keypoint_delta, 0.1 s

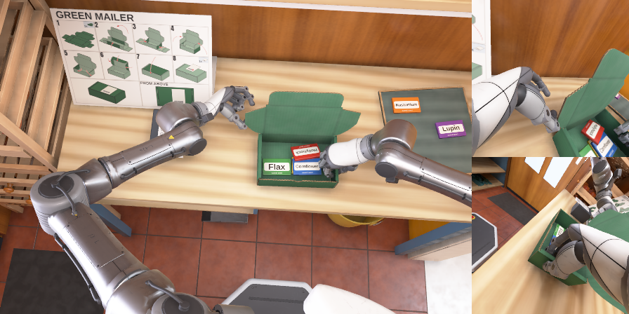R 266 1199 376, 0 100 0, -100 0 3, 3, tips 17 39 134, 27 58 135, 7 58 135, -11 59 131. L 37 1141 527, 80 58 -16, -20 0 -98, 21, tips 15 -25 122, 17 -77 123, 7 -47 80, -11 -43 71. Base. Camera 1246, 0 94 33, 100 1 0

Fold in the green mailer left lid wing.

R500503500495499500504499499t504535484i495483492m499489495r500496498 L498494488500496487505496516t498512502i499492502m500500499r500500499 B500500500
